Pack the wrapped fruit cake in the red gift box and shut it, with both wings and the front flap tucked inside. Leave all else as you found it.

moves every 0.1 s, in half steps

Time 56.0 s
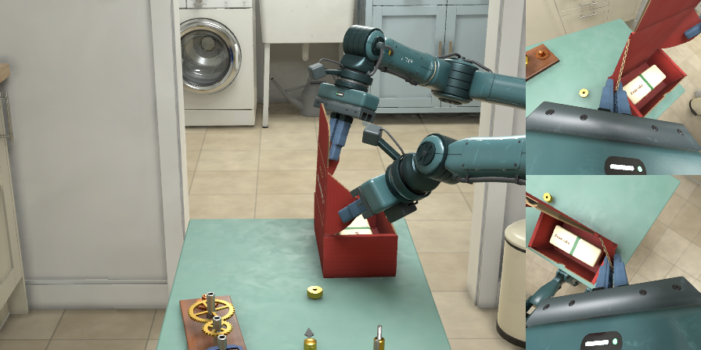C521 R533631613471592473431500573003e601609674 L534633557442562553568501573003e608579469

R509502496499538503500 L510506509501460502500e486498519
R509504496498540505500 L508506509502460504497e480506524
R508504494498540505500 L507506512502460506500e474508531
R508504492496540506507 L505506513503458507500e470506541
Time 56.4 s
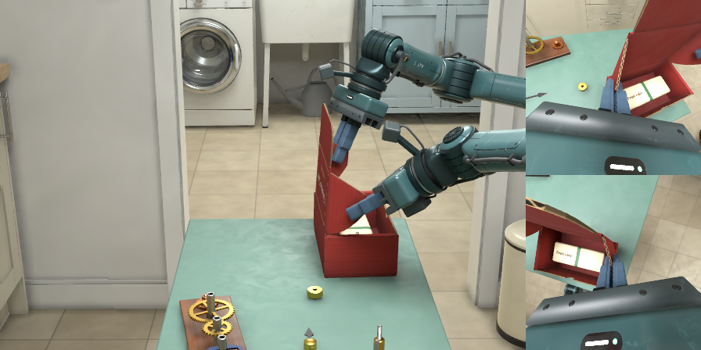C521 R535632611461590482454498589002e601608675 L537634560427559536546503589002e605579474

R508504492496540506500 L505506513505460507507e469502550
R507504491496538506500 L505506513505462507500
R507506491495538509500 L504508516506462508500
R509506490495536513500 L504510516505462511500
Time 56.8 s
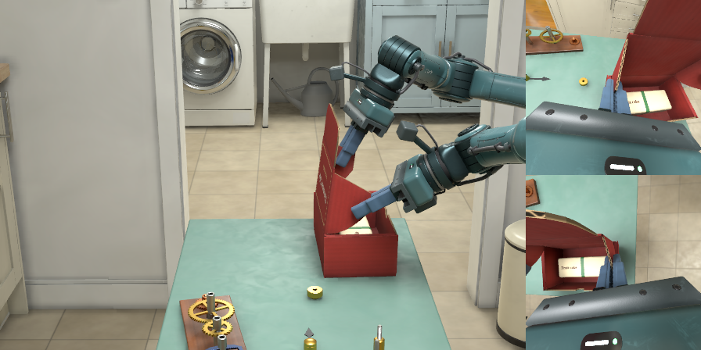C521 R537632609452587492480498598003e601608674 L538635563416553515519502598002e598579486

R509508490494534516500 L506512515506466515500e475500574
R508510488494532518500 L505516513507468517500e478502577
R509514492495524524500 L507520510506476524500e479514568
R512518493495516530500 L508524508505484528500
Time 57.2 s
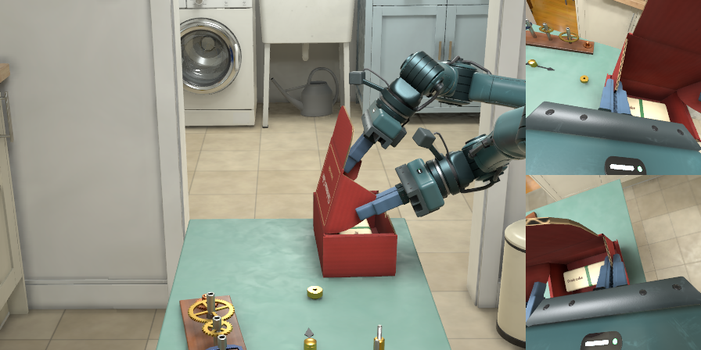C521 R539634607438578501503501600003e600610674 L540637566408539497496499600002e593580501

R513520495497508534500 L507526506505490533500
R512522497499504533500 L505528502503496533500
R510522498502500530500 L504526500502500530500
R506518499501500523500 L503524501501500523500
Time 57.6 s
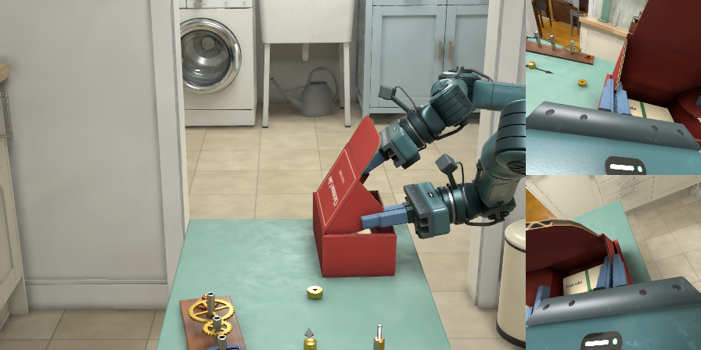C521 R542638606420560502507505600003e603616678 L542641567401513494493496600002e589587510

R504512498501500513500 L500518500501500513500
hold
hold
hold
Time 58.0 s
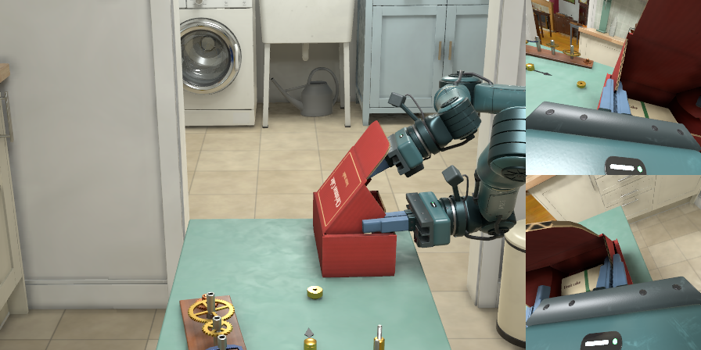C521 R543639606416555502506506600003e604617678 L542642567400506494493496600002e588590513

R497502499502498499519
hold
R497502499
R497502499501500497500
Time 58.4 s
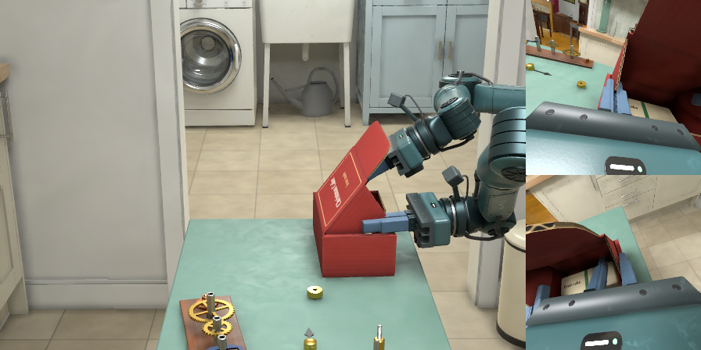C521 R543639606416555502506505600022e604618678 L542642567400506494493496600002e588590513

hold
hold
R511494500
R537476500
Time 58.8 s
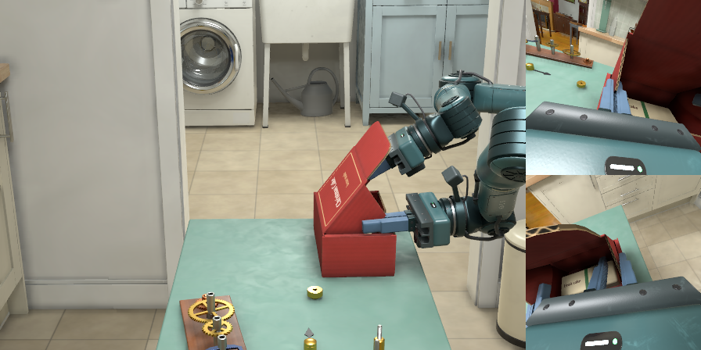C521 R544638606417555502506505600022e604617678 L542642567400506494493495600002e588590513

R554460505505492496500e513470514
R554450520515476489500e534456538
R542448538525464483540
R530448550527458482540
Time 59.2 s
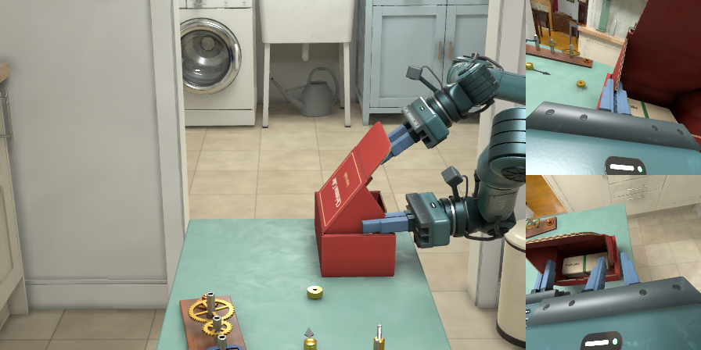C521 R554628612422562494487493599031e611610686 L542642567400507494494495600002e588589513

R517444549527456482540
R503436538528456479500 L499506498498502496500
R491432515528456479500 L500504496497506497500
R480432489529456481500 L499502494494508496500
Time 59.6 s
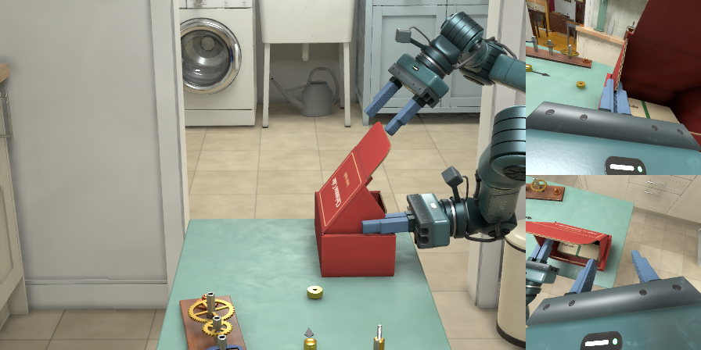C521 R554614618435574485454478586067e618603691 L542642567400507497497497600002e588589512

R471438467527456482500 L499500494494508496500e507484491
R465446454527456482500 L499500494495506498500
R466456445529456481500 L500500496497504499500
R464466437529456481500
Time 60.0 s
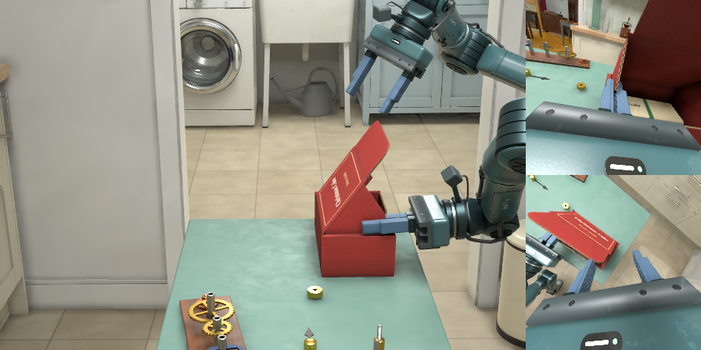C521 R547603607452586482426471561067e606593678 L542642566400508501501501600002e589586510

R467480432527456482500
R468498429527456482500
R471510427528456484500
R475520426528456484500
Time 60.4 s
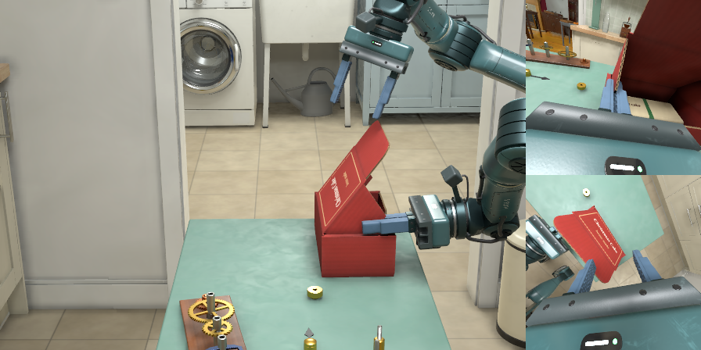C521 R541603592469594488408473527067e596586657 L542642566400508501501501600002e590586510

R478524429528458484500
R479526435526460485500
R482522447521468487500
R490514465514480492500
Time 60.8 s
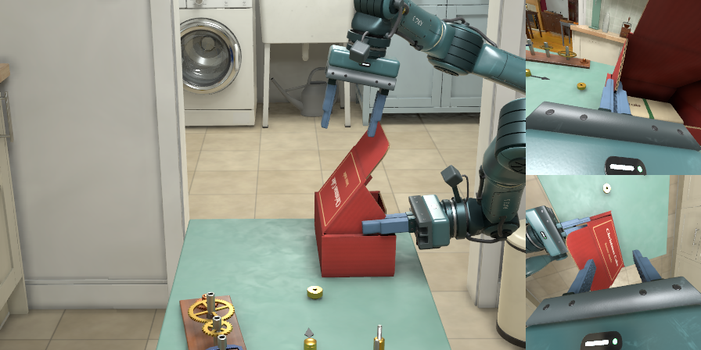C521 R537608579482598498402482498067e591584636 L542642566400508501501501600002e590586510

R495506483507490497500
hold
hold
hold
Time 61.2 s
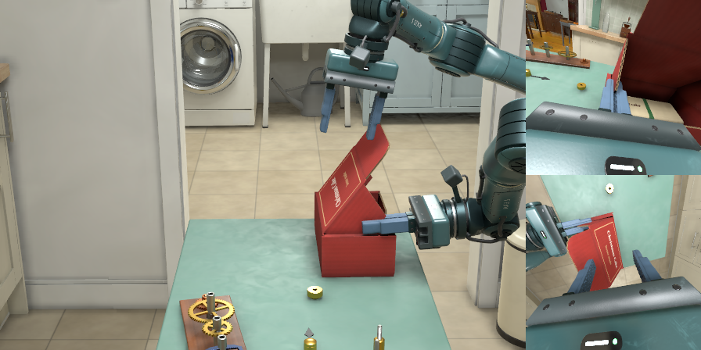C521 R537608578483598499402483495067e591583632 L542642566400508501501501600002e590586510

hold
R519512498500502500500e502498521
R539526499500504500500e506494541
R544534501
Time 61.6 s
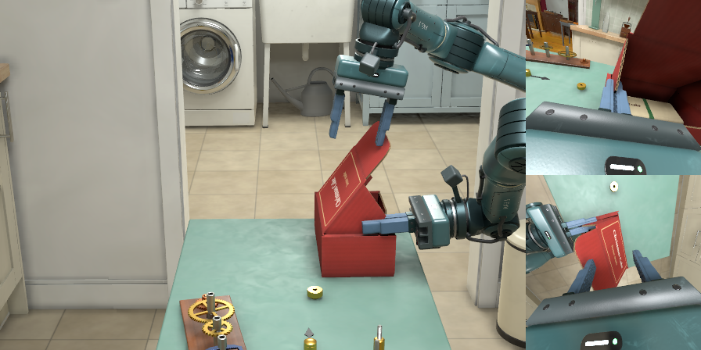C521 R542612578482598499402482496067e591583636 L542642566400508501501501600002e589586510

R538540501
R529548501
R520554500
R509558501501500491500
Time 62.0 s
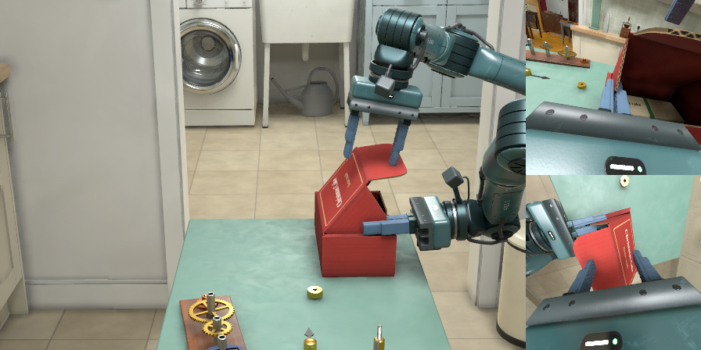C521 R547621578482598499402482497066e591587643 L542642566400508501501501600002e589586510

R498560501501500482500
R489558500501500476500
R483554501502500473500
R478544500501500471500
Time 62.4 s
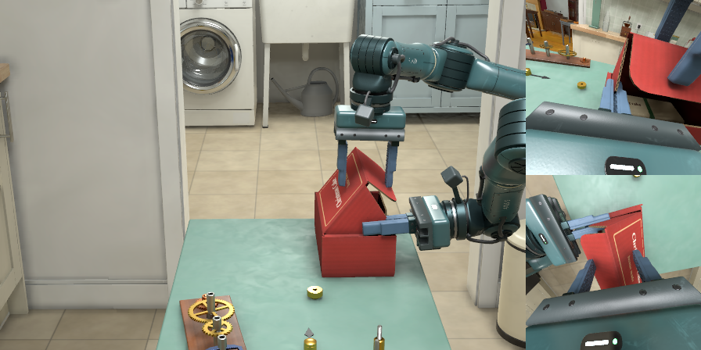C521 R545632578500600500400500497067e589593639 L542642566400509501501501600002e589586510

R478534499500498474500
R485522500500498485500
hold
hold
hold
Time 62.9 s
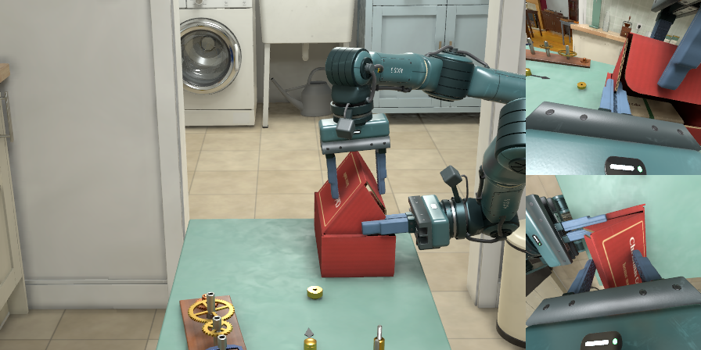C521 R543635578510599500401510496067e587595633 L542642566400509501501501600002e590586510

L500498500501500502515
hold
hold
hold
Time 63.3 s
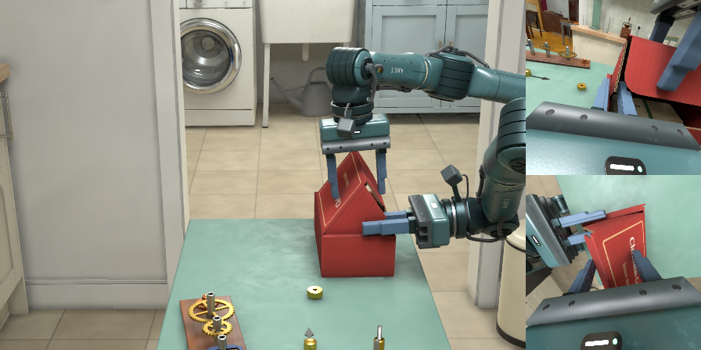C521 R543635578510599500401510496067e587595633 L542641566400508501501500600017e590586510

hold
hold
R497502499500500500497 L517500499
L546496500e502494510
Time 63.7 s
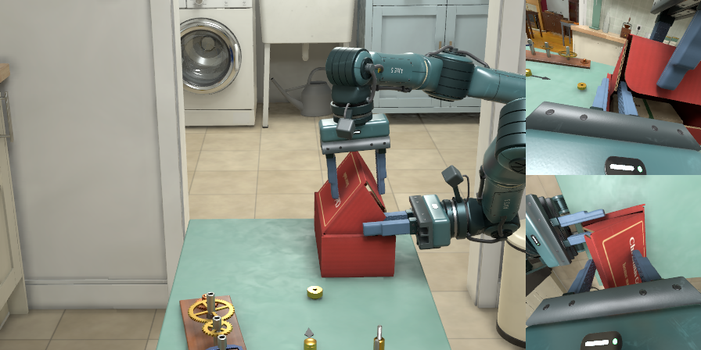C521 R543635578510599500401510496065e587595632 L543642565400508501501500600017e589586510

R498506501501500508497 L566492498500500496500e505486511
R498512501500500522500 L570486496499500487500e513466510
R500516500499502529497 L552484484500498478500e521450489
R504520500498502531500 L524482470501496471500e527450451
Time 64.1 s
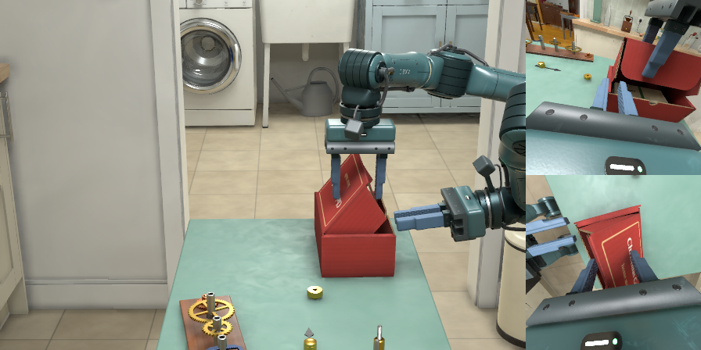C521 R543636578497600500400497497060e588595638 L556639564401517501501501600017e592579510

R507522501500500530500 L504482459501496467500e530458422
R509522501501500532500 L494480455500498465500e533470403
R509524501500500530500 L491480454500498465500e536482400
R507524501499500529500 L489480453501498467500
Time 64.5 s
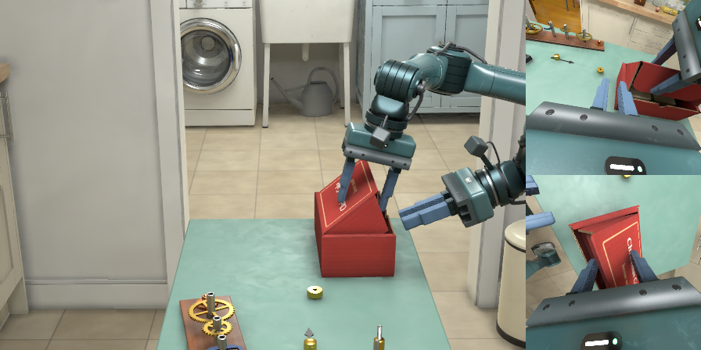C521 R544640578474597499404474497060e589596647 L556635555409540499498500600017e599573492

R509522501501500517500 L489482455501498467500
R509518501501500497500 L490482456499498468500
R509514501499500487500 L492482460500498470500
L494484466500498474500
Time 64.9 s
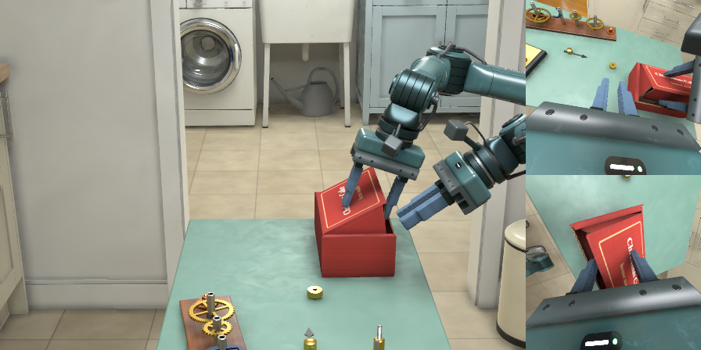C521 R546643578469595498405469497060e590597649 L554631546421561498497500600017e608571477

L494488476501498482500
L497494488501500491500
hold
hold
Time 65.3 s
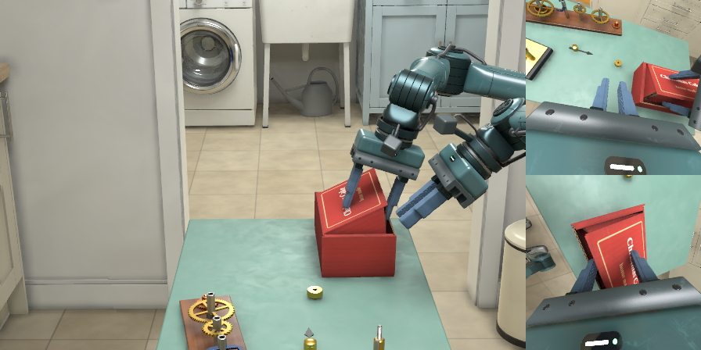C521 R546643578470595498405470497060e590597650 L554629542426567498497500600017e611571473

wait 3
L498502501
Le502492506
hold
hold
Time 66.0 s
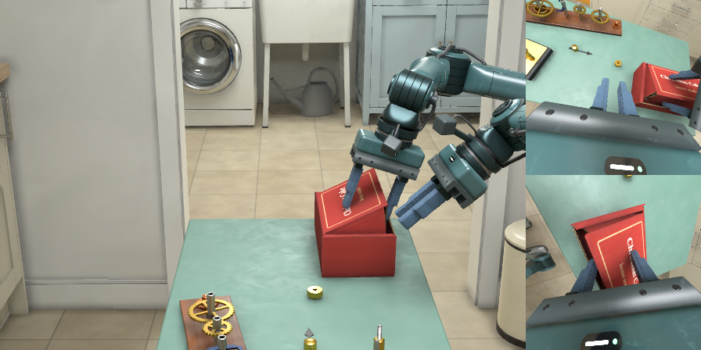C521 R546643578470595498405470497060e590597650 L553629542426567498497500600017e611570473

hold
R506508499503500486503
R511510500502500475510
R515510500500500470500
